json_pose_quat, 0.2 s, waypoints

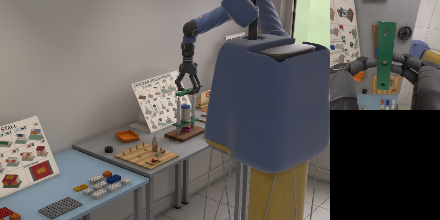R 637 -193 987, -1 0 -100, -99 -14 1, 28, tips 0 -27 158, 15 23 159, -15 23 159. Base. Camera -1339 1729 1815, 71 -63 -32, -66 -75 0
{"arm": {"position": [0.637, -0.193, 0.987], "rotation": [0.003, 0.755, -0.656, -0.003], "gripper": 0.028, "thumb": [0.000, -0.027, 0.158], "index": [0.015, 0.023, 0.159], "middle": [-0.015, 0.023, 0.159]}, "base": [0.000, 0.000, 0.000]}

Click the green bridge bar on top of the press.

{"arm": {"position": [0.642, -0.193, 0.985], "rotation": [0.002, 0.755, -0.656, -0.003], "gripper": 0.014, "thumb": [0.000, -0.016, 0.152], "index": [0.015, 0.013, 0.155], "middle": [-0.015, 0.011, 0.154]}}
